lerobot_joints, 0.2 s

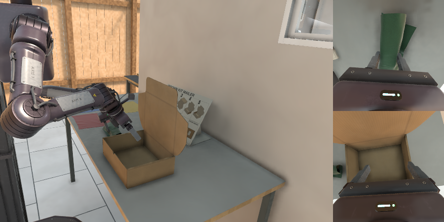R joints -17 52 -16 129 -32 -59 80, 415 -227 1005, 56 0 -83, 0 -100 0, 110. L joints -11 7 -12 96 0 -66 -76, 442 178 847, 30 0 -95, -95 0 -30, 48. Torso joints 904. Base. Camera 74 -1120 1461, 46 82 -34, 88 -47 6
{"right_j1.pos": -16.6, "right_j2.pos": 52.0, "right_j3.pos": -15.6, "right_j4.pos": 129.2, "right_j5.pos": -31.7, "right_j6.pos": -59.1, "right_j7.pos": 80.0, "right_grip.pos": 100, "left_j1.pos": -11.3, "left_j2.pos": 6.6, "left_j3.pos": -12.0, "left_j4.pos": 95.8, "left_j5.pos": 0.2, "left_j6.pos": -66.3, "left_j7.pos": -76.2, "left_grip.pos": 43, "t1.pos": 904.4, "forward.pos": 0.0, "left.pos": 0.0, "turn_left.pos": 0.0}

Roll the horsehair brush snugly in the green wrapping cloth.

{"right_j1.pos": -16.5, "right_j2.pos": 51.9, "right_j3.pos": -15.6, "right_j4.pos": 129.2, "right_j5.pos": -31.8, "right_j6.pos": -59.1, "right_j7.pos": 80.0, "right_grip.pos": 100, "left_j1.pos": -14.6, "left_j2.pos": 9.5, "left_j3.pos": -14.6, "left_j4.pos": 97.7, "left_j5.pos": 3.4, "left_j6.pos": -58.2, "left_j7.pos": -75.4, "left_grip.pos": 40, "t1.pos": 904.4, "forward.pos": 0.0, "left.pos": 0.0, "turn_left.pos": 0.0}
